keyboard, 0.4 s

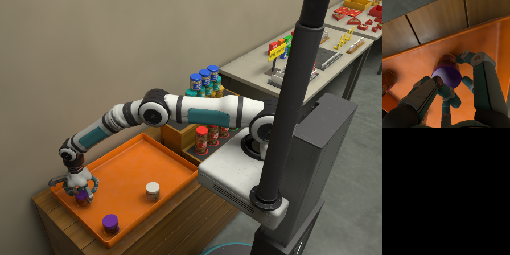R -420 1076 922, 0 100 0, 39 0 92, 63, tips 0 28 100, 43 -14 147, 27 37 146, -26 36 146, -43 -14 147. Base. Camera 1141, 2 61 79, 100 -4 0

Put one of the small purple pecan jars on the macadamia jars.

> x14 index -13 5 -1 middle -7 -9 0 ring 6 -8 0 little 13 5 0
